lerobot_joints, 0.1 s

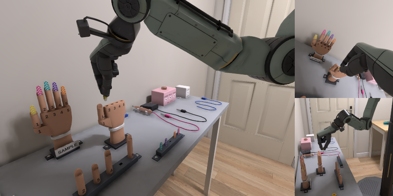R joints -81 33 84 -36 -89 47, 303 650 228, 13 5 -99, 90 41 14, 0, tips 19 47 148, 22 63 150, 8 54 75, -13 51 68. Torso joints 740. Base. Camera -157 622 349, 92 -21 -32, -23 -97 -2
{"j1.pos": -80.9, "j2.pos": 33.5, "j3.pos": 83.8, "j4.pos": -36.1, "j5.pos": -88.9, "j6.pos": 47.5, "grip.pos": 0, "thumb_x.pos": 19.3, "thumb_y.pos": 47.4, "thumb_z.pos": 148.4, "index_x.pos": 22.2, "index_y.pos": 63.3, "index_z.pos": 150.3, "middle_x.pos": 8.1, "middle_y.pos": 54.1, "middle_z.pos": 75.4, "ring_x.pos": -13.4, "ring_y.pos": 51.4, "ring_z.pos": 67.7, "t1.pos": 740.3, "forward.pos": 0.0, "left.pos": 0.0, "turn_left.pos": 0.0}

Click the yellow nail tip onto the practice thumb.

{"j1.pos": -79.9, "j2.pos": 35.5, "j3.pos": 79.3, "j4.pos": -35.7, "j5.pos": -85.9, "j6.pos": 48.4, "grip.pos": 0, "thumb_x.pos": 20.4, "thumb_y.pos": 60.2, "thumb_z.pos": 143.5, "index_x.pos": 24.2, "index_y.pos": 49.6, "index_z.pos": 145.2, "middle_x.pos": 8.1, "middle_y.pos": 53.3, "middle_z.pos": 75.9, "ring_x.pos": -13.4, "ring_y.pos": 50.6, "ring_z.pos": 68.2, "t1.pos": 740.3, "forward.pos": 0.0, "left.pos": 0.0, "turn_left.pos": 0.0}
